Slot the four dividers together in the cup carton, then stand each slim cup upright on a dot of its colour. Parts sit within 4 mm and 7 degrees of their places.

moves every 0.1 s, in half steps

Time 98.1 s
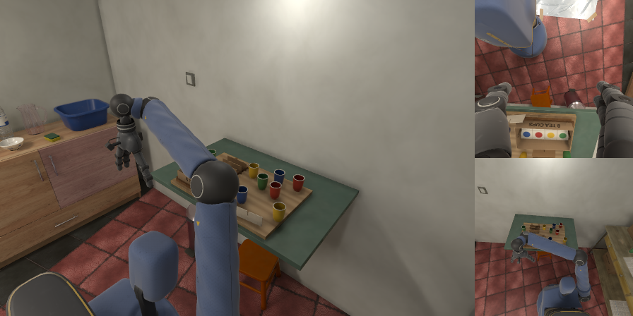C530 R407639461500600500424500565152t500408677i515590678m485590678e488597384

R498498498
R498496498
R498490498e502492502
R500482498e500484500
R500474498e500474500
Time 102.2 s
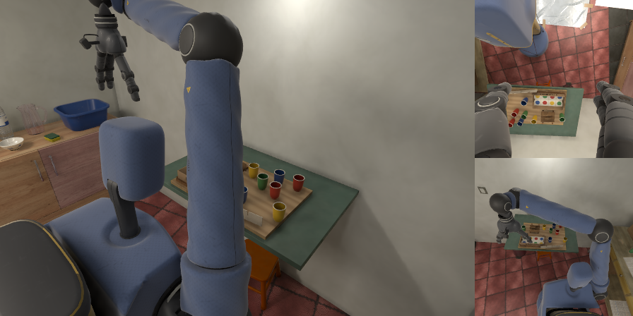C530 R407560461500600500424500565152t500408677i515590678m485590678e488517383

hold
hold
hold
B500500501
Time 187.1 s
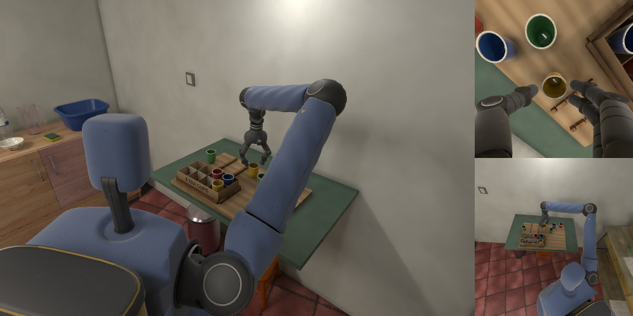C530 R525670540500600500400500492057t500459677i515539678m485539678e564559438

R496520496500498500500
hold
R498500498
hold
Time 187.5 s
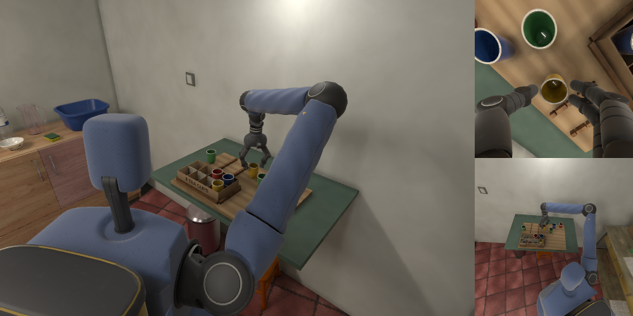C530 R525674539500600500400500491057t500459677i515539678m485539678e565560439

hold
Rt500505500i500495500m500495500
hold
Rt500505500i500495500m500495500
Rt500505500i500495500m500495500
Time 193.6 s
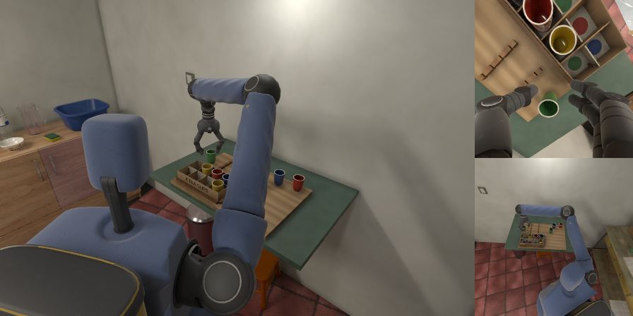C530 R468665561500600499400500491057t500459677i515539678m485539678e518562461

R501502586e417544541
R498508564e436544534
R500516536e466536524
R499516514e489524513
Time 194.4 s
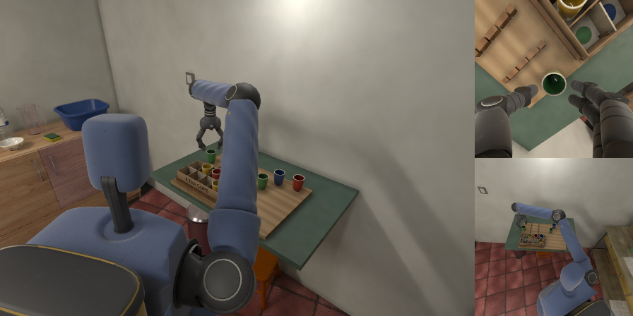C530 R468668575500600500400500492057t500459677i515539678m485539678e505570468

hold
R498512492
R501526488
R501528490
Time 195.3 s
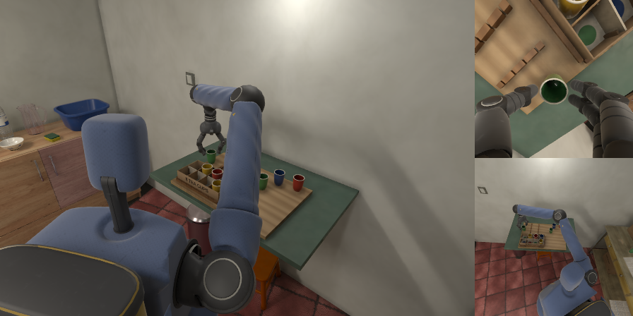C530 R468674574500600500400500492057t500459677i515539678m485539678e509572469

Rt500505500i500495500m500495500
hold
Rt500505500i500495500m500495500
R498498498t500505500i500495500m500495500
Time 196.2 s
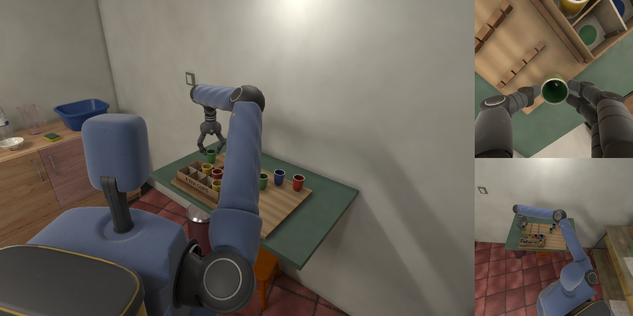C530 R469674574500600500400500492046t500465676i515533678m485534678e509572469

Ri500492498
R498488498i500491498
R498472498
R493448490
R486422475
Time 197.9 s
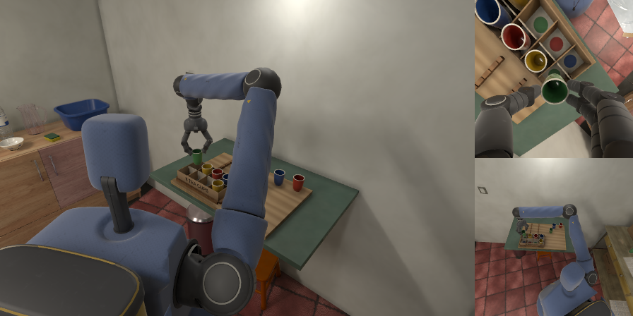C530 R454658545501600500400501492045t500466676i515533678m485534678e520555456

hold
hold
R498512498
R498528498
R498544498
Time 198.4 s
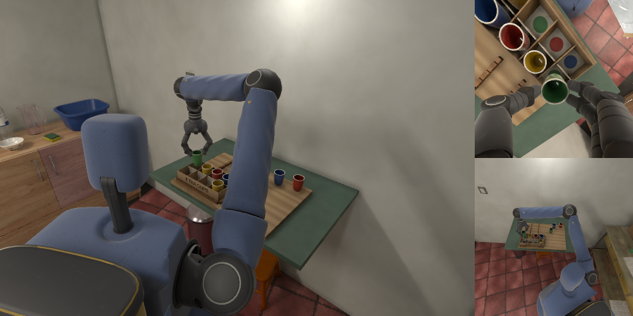C530 R454660544500600500400500492045t500466676i515533678m485534678e521556457

R498550498
R496548498
R496538498e507522514
R496524498e503514508
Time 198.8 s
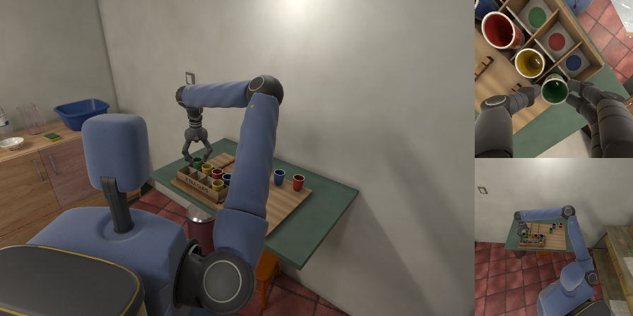C530 R454671545500600500400500492045t500466676i515533678m485534678e523562460

R498512498
R498506498
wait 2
Rt500509498i500493499m500493499
Rt500503500i500498500m500497500
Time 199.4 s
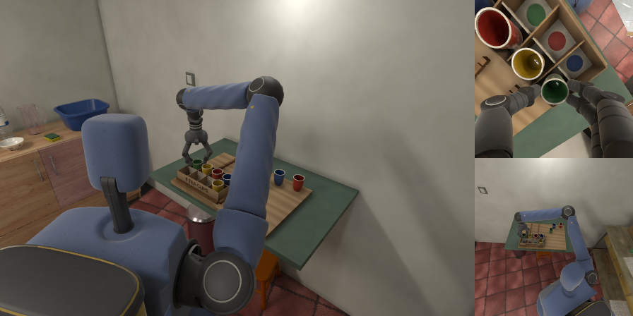C530 R454673544500600500400500492045t500466676i515533678m485534678e523562461

Rt500499500i500501500m500501500
Rt500498500i500502500m500502500
Rt500497500i500503500m500503500
Rt500496500i500504500m500504500
Rt500496500i500504500m500504500
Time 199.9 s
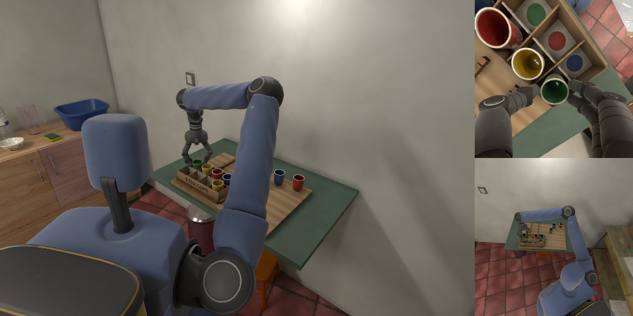C530 R454673545500600500400500492053t500461677i515537678m485537678e523562461

hold
Ri500502500
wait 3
R498482498
R504466494
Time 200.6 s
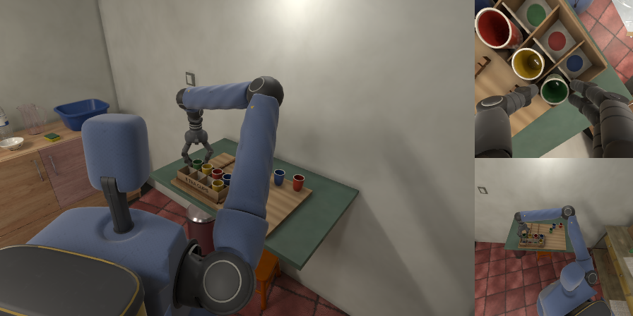C530 R454672544500600500400500492057t500460677i515539678m485539678e523562460

R535458484
R568460474
R592472466e579480459
R601486462e583486457
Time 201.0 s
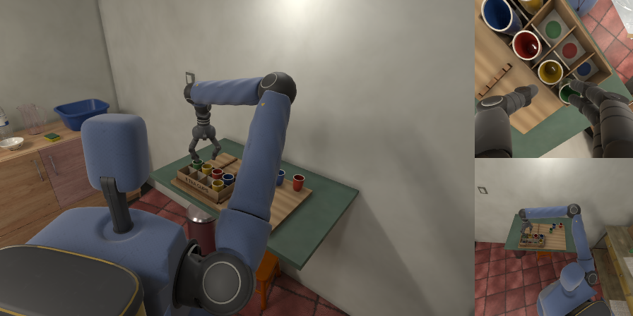C530 R464666541500600500400500492057t500459677i515539678m485539678e534557453

R603494462500500500500e585492457
R601496462e583496459
R601496462e579496457
R601496462e575498455
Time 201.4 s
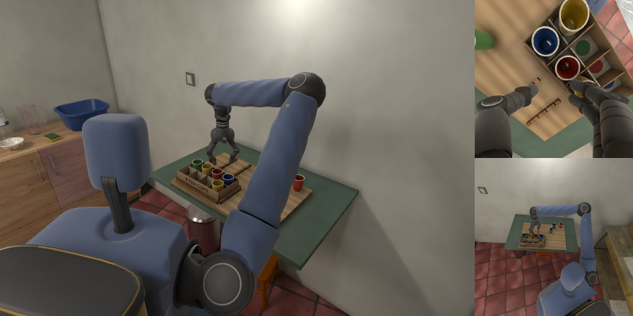C530 R489665532500600501400500491057t500459677i515539678m485539678e553555443

R601496462e573502452
R603496462e571502450
R603496460e567502448
R601496462e565506448
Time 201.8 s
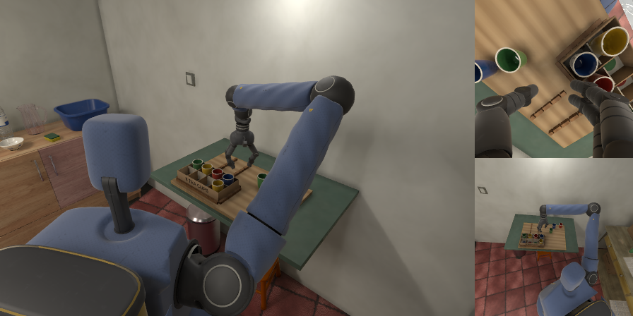C530 R508665525499600501400499491057t500459677i515539678m485539678e569555431

R596496464e561508450
R590498464e555508453
R576504471e544508463
R553508479
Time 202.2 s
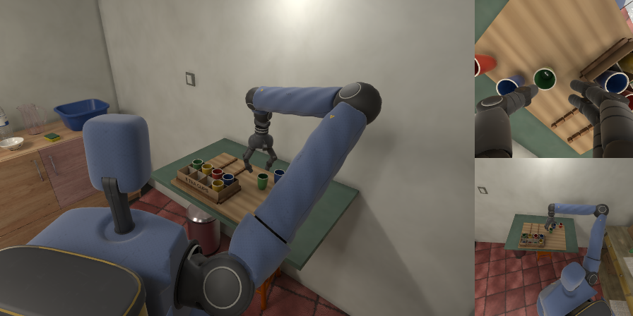C530 R531665516499600501400499491057t500459677i515539678m485539678e581556420

R527514488
R508516495
R500510498
hold
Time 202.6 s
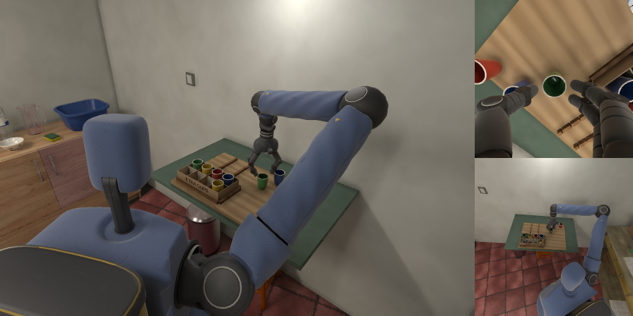C530 R535668515500600500400500491057t500459677i515539678m485539678e584558419

hold
hold
hold
R496512500
R496526500
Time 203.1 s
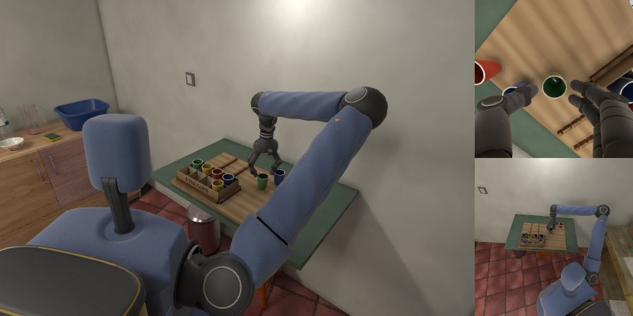C530 R535670515500600500400500491057t500459677i515539678m485539678e584558419

R496528498
R498518498
R496508498
hold
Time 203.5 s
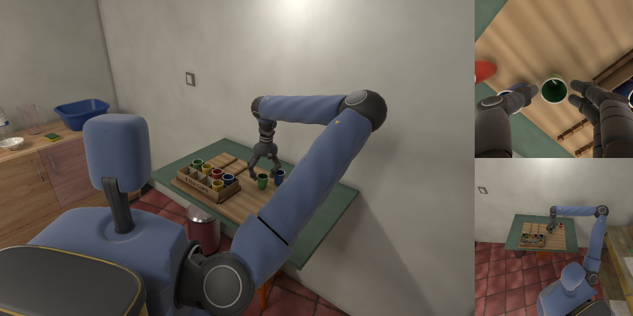C530 R535674515500600500400500491057t500459677i515539678m485539678e585561421

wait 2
Rt500505500i500495500m500495500
hold
Rt500505500i500495500m500495500
Rt500505500i500495500m500495500
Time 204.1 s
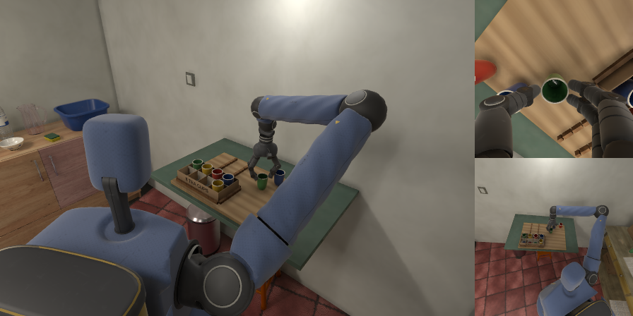C530 R534674515500600500400500491048t500464677i515534678m485535678e585561421

Rt500501500i500495500m500495500
Rt500503499i500498499m500498499
R498498498t500508498i500496499m500495499
Rt500513497i500493498m500493498
R498488498t500513497i500492498m500491498
R498472498i500491498m500490498
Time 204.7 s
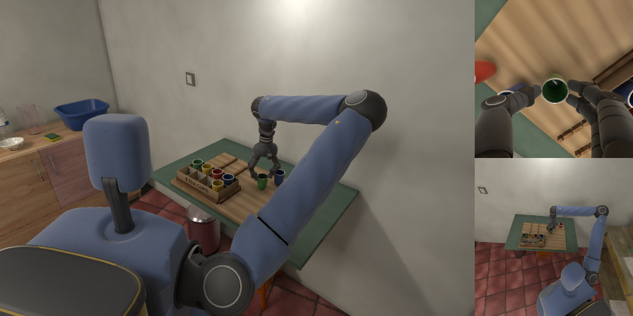C530 R535674515500600500400500491045t500466677i515533678m485534678e585560420

R492446498t500512497i500490498e485476489
R482416497e473460484
R460404496e465456488
R434414492e458460499
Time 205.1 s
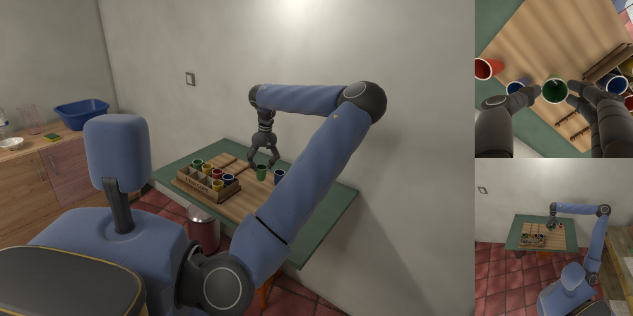C530 R531659515500600501400500492045t500466677i515533678m485533678e580553417

R410442490e455472513
R394472489e456484527
R386494489e458492535
R385502487e457496539
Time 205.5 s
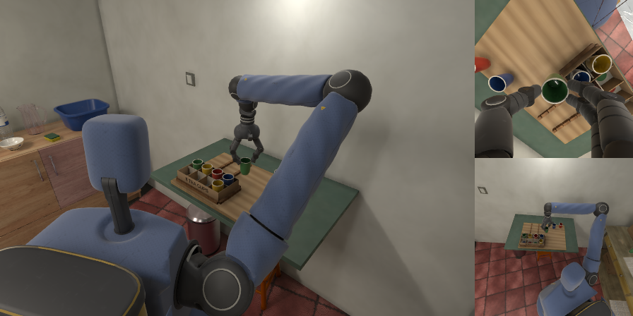C530 R510652513501600500400501492045t500466677i515533678m485533678e570547421

R385502487e455498539
R385504485e453500539
R387504485e453502541
R389502487e451502541
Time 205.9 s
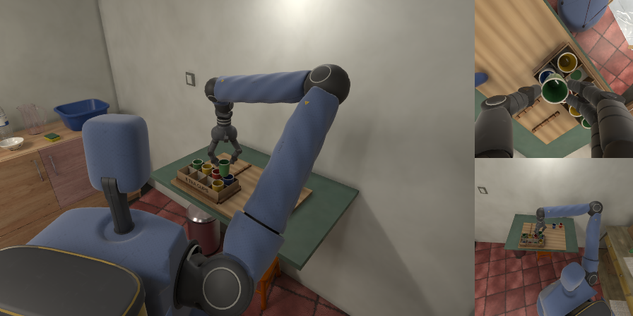C530 R486653510501600500400501492045t500466677i515533678m485533678e559546429

R402504490e456504537
R422512491e466510532
R450516493e480512525
R476518495
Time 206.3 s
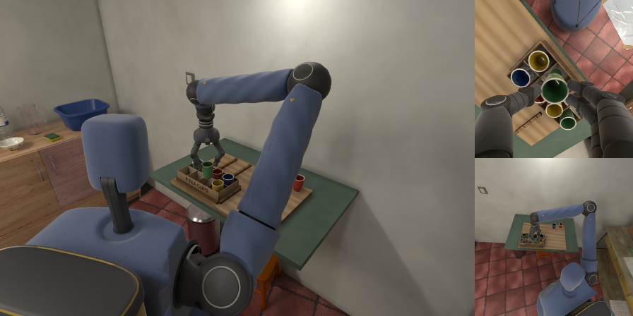C530 R470655509501600500400501492045t500466677i515533678m485533678e550547436

R492512498
R498506498
hold
hold
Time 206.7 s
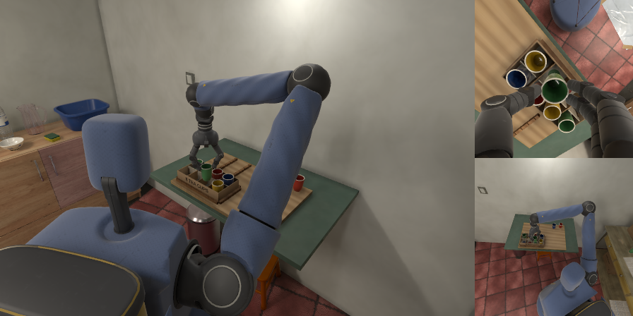C530 R469658509500600500400500491045t500466677i515533678m485533678e550548437

hold
hold
R498512500
R498528502
R498544502
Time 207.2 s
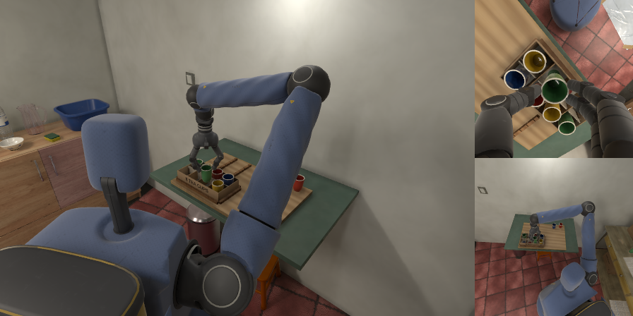C530 R469661509500600500400500492045t500466677i515533678m485533678e551550439

R498550500
R498548498e507526520
R498538498e505518514
R496524498
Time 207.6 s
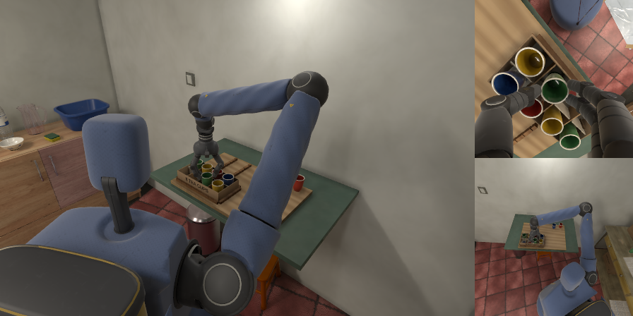C530 R469671509500600500400500492045t500466677i515533678m485533678e552554443

R498514498
hold
hold
hold
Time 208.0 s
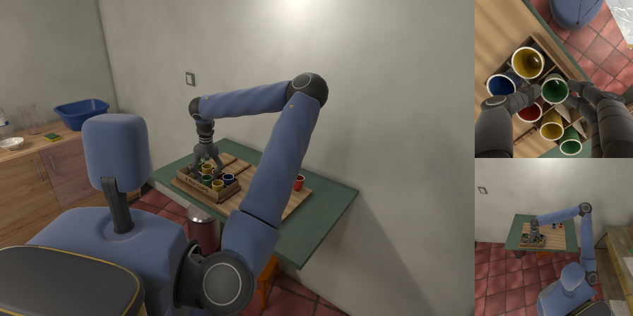C530 R469673509500600500400500491045t500466677i515533678m485533678e552555444

Rt500509498i500493499m500493499
Rt500503500i500498500m500497500
Rt500499500i500501500m500501500
Rt500498500i500502500m500502500
Rt500497500i500503500m500503500
Rt500496500i500504500m500504500
Rt500496500i500504500m500504500
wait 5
R498482498
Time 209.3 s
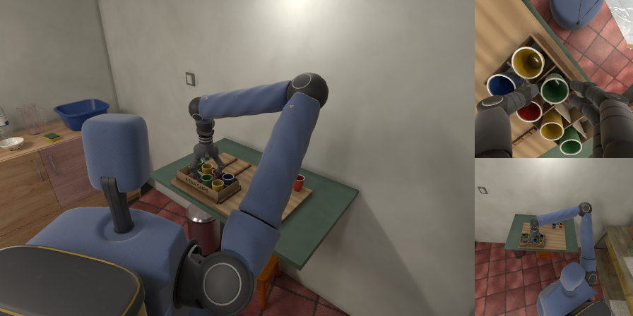C530 R469673509500600500400500491057t500460677i515539678m485539678e552555444

R504466498
R536458500
R570462502e543488461
R596474504e555494455
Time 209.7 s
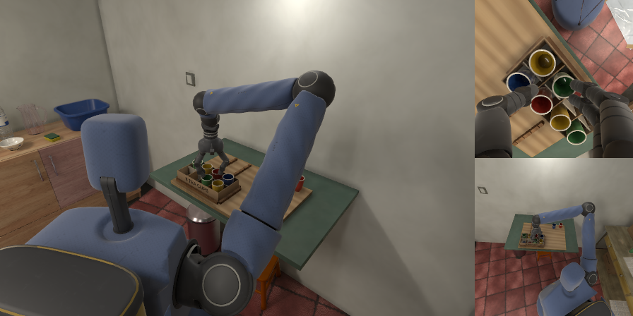C530 R477666510500600500400500492057t500460677i515539678m485539678e557552438

R604486504e561502458
R606494505e560508462
R606496505e556508461
R606498503e552510461
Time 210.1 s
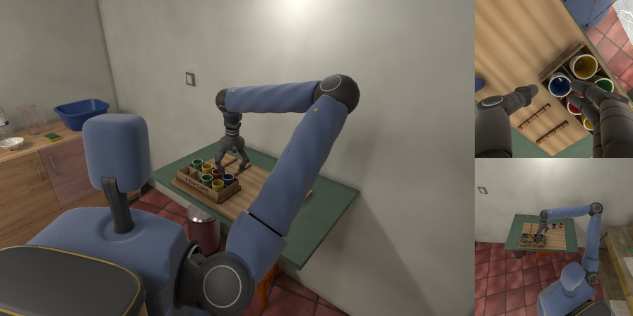C530 R500665511499600500400499491057t500460677i515539678m485539678e570553428

R606498503e550510463
R606496503e546510463
R608496505e544512465
R606496505e540514468
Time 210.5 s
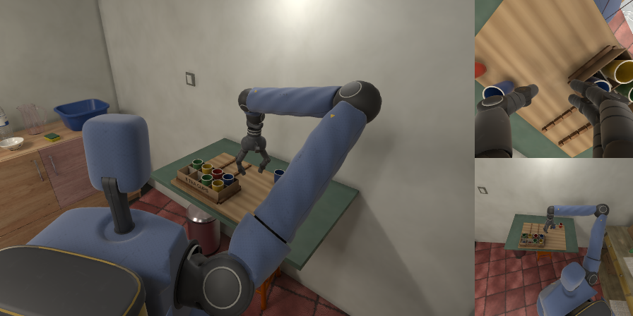C530 R524665511499600500400499491057t500460677i515539678m485539678e581555419

R606496505e538512470
R606496505e534512470
R606496503e532512472
R606496503e528512476
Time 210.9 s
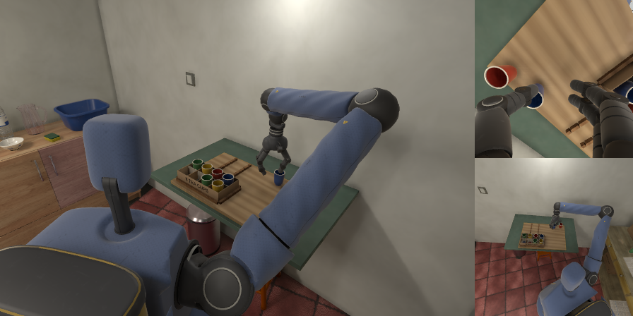C530 R544665512499600500400499491057t500460677i515539678m485539678e588557412

R606496505e525512480
R602496504e521514483
R594496504e519514487
R578502503e516514493
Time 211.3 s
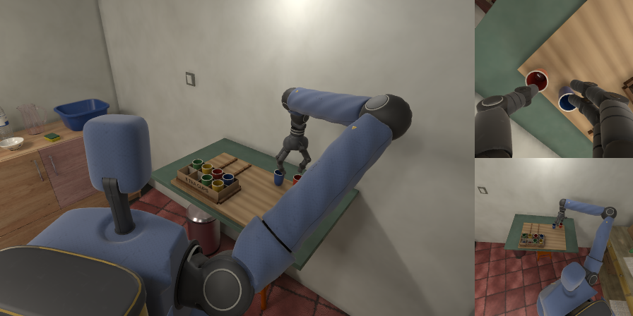C530 R569664513499600500400499491057t500460677i515539678m485539678e594560407

R556510501e512514501
R528516500
R508516498
hold
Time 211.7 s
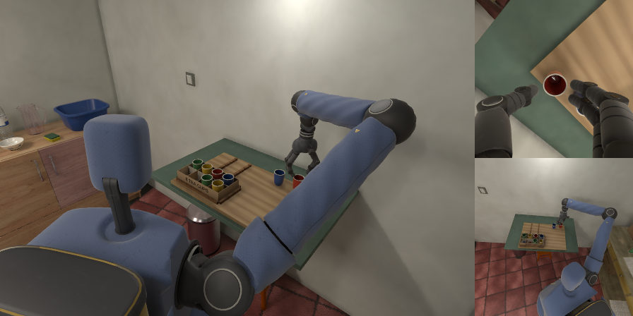C530 R577668514499600500400499491057t500460677i515539678m485539678e596562406

hold
hold
hold
R498498500
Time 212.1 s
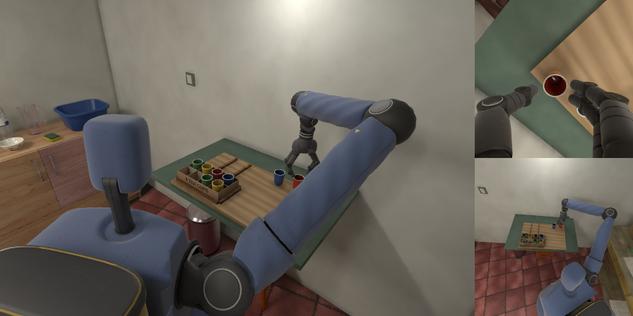C530 R577668514500600500400500491057t500460677i515539678m485539678e596562406

hold
hold
hold
R494512496
R494526494
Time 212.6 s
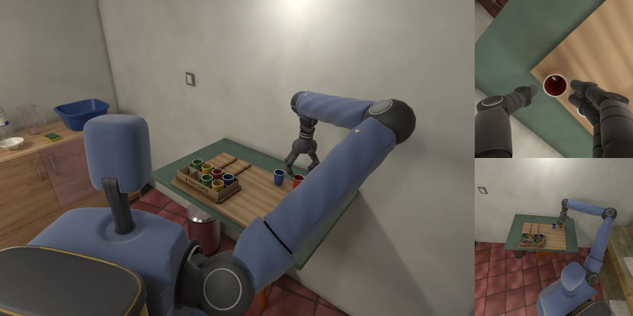C530 R577669514500600500400500491057t500460677i515539678m485539678e596562406

R496530496
R496520498
R496508498
hold
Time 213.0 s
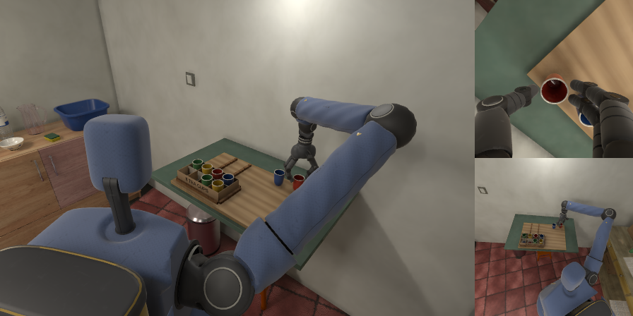C530 R577675513500600500400500491057t500460677i515539678m485539678e598565407

hold
Rt500505500i500496500m500495500
Ri500495500m500494500
Rt500506500i500495500m500494500
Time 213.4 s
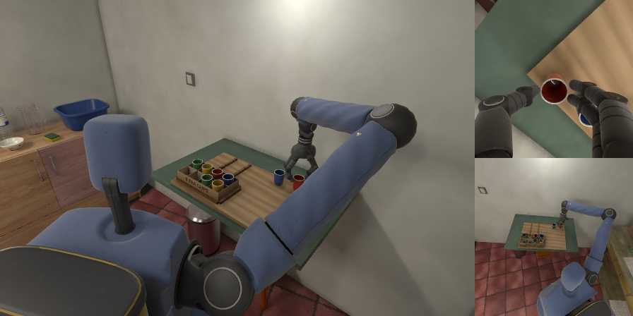C530 R577674513500600500400500491053t500462677i515538678m485537679e598565407

Rt500506500i500495500m500494500
Rt500501500i500495500m500499500
Rt500502499i500499499m500498499
Rt500506498i500497499m500495498
Rt500512497i500494498m500491498
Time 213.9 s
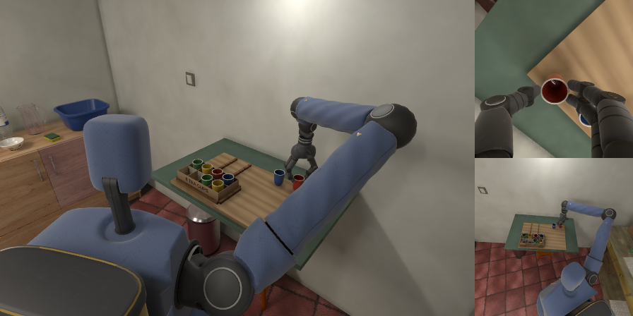C530 R577675513500600500400500491046t500465677i515534678m485534678e598565407

R498494500t500514496i500491498m500490497
R498480498t500513497m500490498
R496462498t500512497
R488432499e478468497
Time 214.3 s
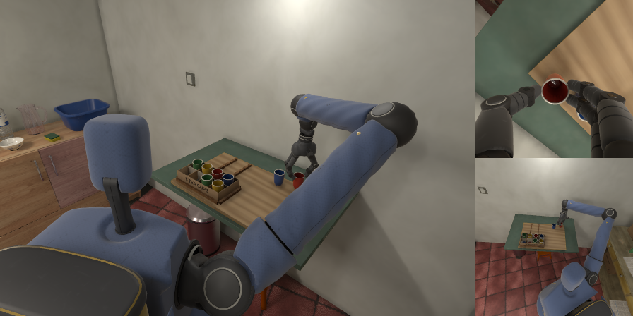C530 R577671513500600500400500492045t500467676i515533678m485534678e597564406

R476410501m500489498
R446412501
R420432501
R400460504e460476526
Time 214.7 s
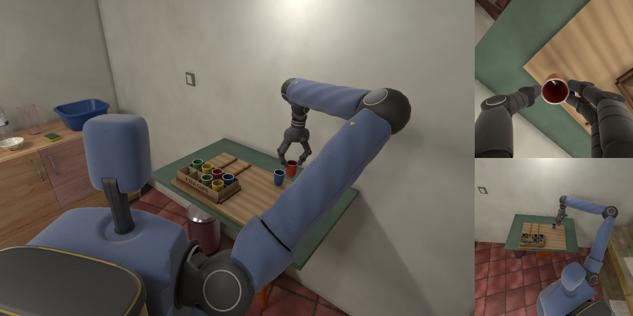C530 R565654514500600501400500492045t500467676i515533678m485534678e590555406

R391480505e462482532
R385490505e466490536
R388494503e468494536
R388496501e466494536
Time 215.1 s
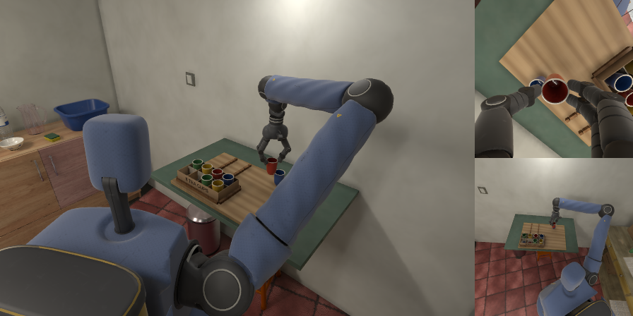C530 R541652515501600500400501492045t500467676i515533678m485534678e582551412

R388494503e463496540
R386494503e461496542
R387496505e459496542
R386494503e455498541
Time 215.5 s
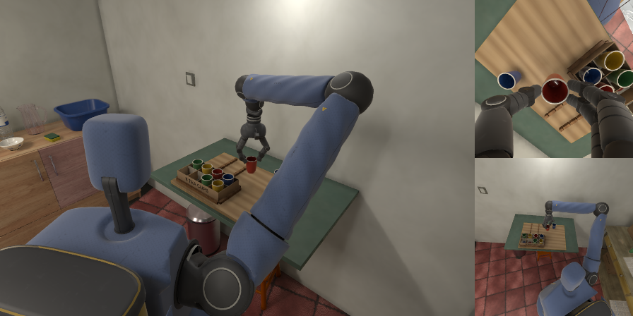C530 R518652517501600500400501492045t500467676i515533678m485534678e573549420

R388494503e453498543
R388494503e449498543
R386494503e447498545
R386496503e443500545
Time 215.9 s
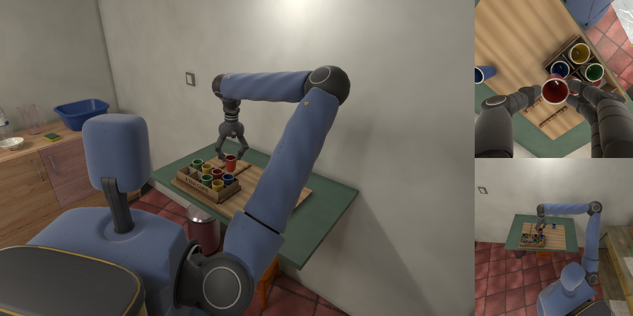C530 R494651518501600500400501492045t500467676i515533678m485534678e561547429

R388494503e441500542
R388496503e437502542
R390494503e435504542
R392496503e433504540
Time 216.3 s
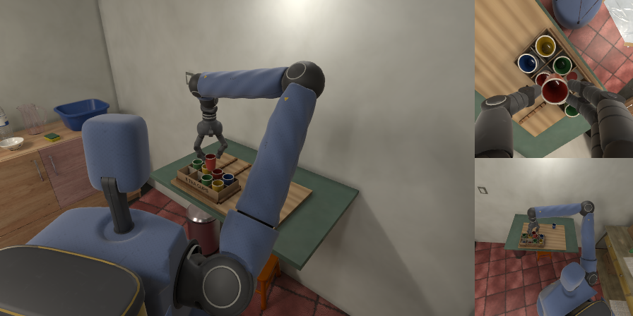C530 R470651519501600500400501492045t500467676i515533678m485534678e546546438

R398500504e438506536
R424516501
R450532501
R478534499
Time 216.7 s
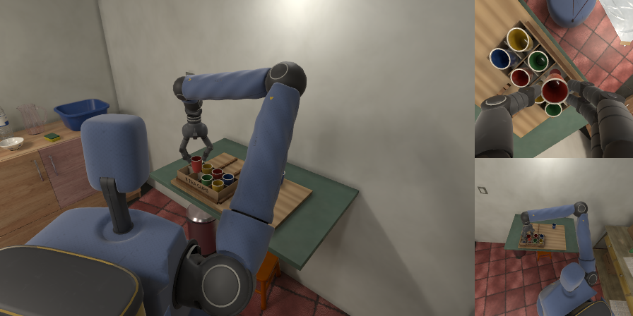C530 R456656520501600500400501491045t500467676i515533678m485534678e536548445

R492522500
R498508498
hold
hold
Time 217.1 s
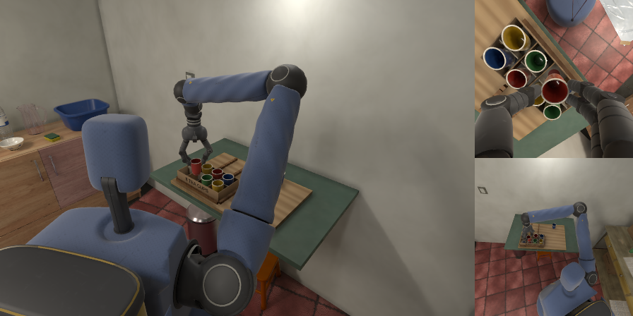C530 R456658520500600500400500492045t500467676i515533678m485534678e537550446

hold
hold
R498512500
R498528500
R498544500
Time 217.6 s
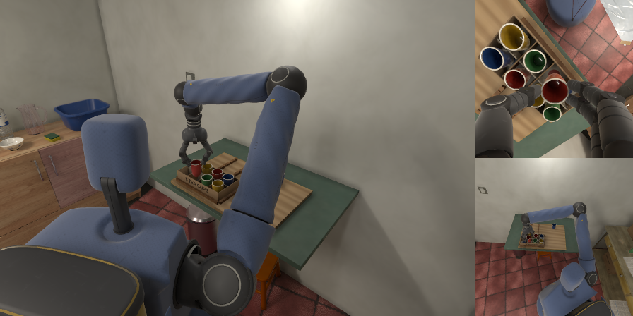C530 R456660520500600500400500492045t500467676i515533678m485534678e537552448

R498552498e507526520
R498550498
R498538498
R498524498
